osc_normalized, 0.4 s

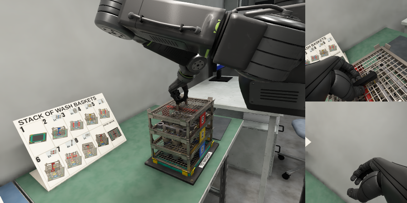R 564 -279 430, 37 0 -93, 93 0 37, 15, tips 13 26 105, 20 53 105, 5 53 105, -8 34 56, -18 33 50. L 376 -46 273, -8 -27 -96, -100 1 8, 9, tips 13 -27 104, 19 -48 105, 4 -48 105, -8 -36 47, -18 -35 43. Base. Camera 44 579 502, 59 -75 -31, -80 -59 -8

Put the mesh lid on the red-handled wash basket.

[0.000, 0.002, 0.000, 0.000, 0.000, 0.000, 0.63, 0.000, 0.000, 0.000, 0.000, 0.000, 0.000, 0.000, 0.000, 0.000, 0.000, 0.000, 0.000, 0.000, 0.000, 0.000, 0.001, 0.000, -0.010, 0.000, 0.000, 0.000, 0.77, -0.011, 0.121, 0.043, 0.008, -0.075, 0.027, 0.002, -0.060, 0.023, 0.000, 0.000, 0.000, 0.000, 0.000, 0.000, 0.000, 0.000, 0.000]
